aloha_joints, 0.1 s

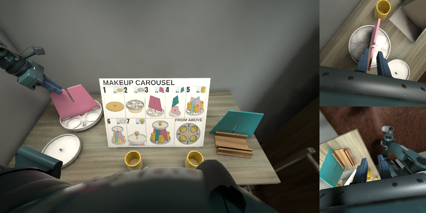R joints 105 93 -102 119 -75 90 -78, 317 -377 241, -7 25 -97, -97 -25 0, 25. L joints 94 97 -100 84 -68 70 -61, 380 569 202, 31 -29 -91, -67 -74 0, 20. Torso joints 454. Base. Head 19 48. Camera 104 26 581, 63 22 -74, 33 -95 0
[1.637, 1.699, -1.752, 1.461, -1.183, 1.225, -1.065, 0.18, 1.830, 1.629, -1.777, 2.075, -1.305, 1.578, -1.369, 0.23, 0.454, 0.000, 0.000, 0.000, 0.331, 0.838]

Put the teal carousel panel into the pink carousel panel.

[1.660, 1.698, -1.669, 1.531, -1.220, 1.309, -0.982, 0.18, 1.830, 1.629, -1.777, 2.074, -1.305, 1.578, -1.370, 0.23, 0.454, 0.000, 0.000, 0.000, 0.333, 0.837]
